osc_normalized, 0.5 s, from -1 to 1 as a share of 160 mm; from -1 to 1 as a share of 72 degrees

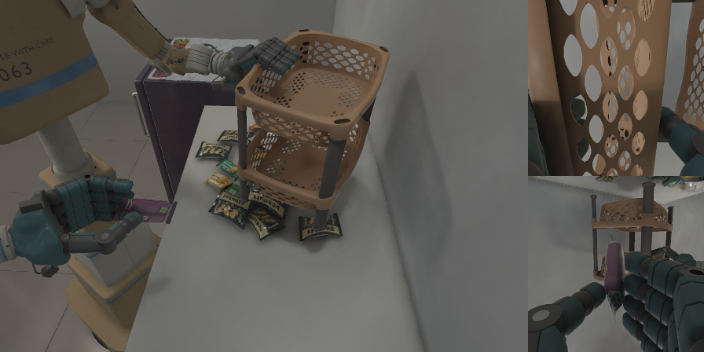R 568 -115 377, 34 92 -18, -93 36 5, 21, tips 0 -26 181, 43 21 184, 14 21 184, -14 21 184, -43 21 184. L 572 407 428, 98 20 0, 0 0 -100, 81, tips 0 58 180, 43 -49 183, 14 -49 183, -14 -49 183, -43 -49 183. Camera 1059 -298 892, -45 57 -69, 79 61 -1

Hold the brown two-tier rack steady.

[0.001, -0.002, 0.003, -0.012, -0.028, 0.008, 0.92, 0.000, 0.000, 0.000, 0.000, 0.000, 0.000, 0.000, 0.000, 0.000, 0.000, 0.000, 0.000, 0.000, 0.000, 0.000, 0.088, -0.574, 0.020, 0.004, -0.005, -0.205, 0.15, 0.000, 0.000, 0.000, 0.000, 0.000, 0.000, 0.000, 0.000, 0.000, 0.000, 0.000, 0.000, 0.000, 0.000, 0.000]
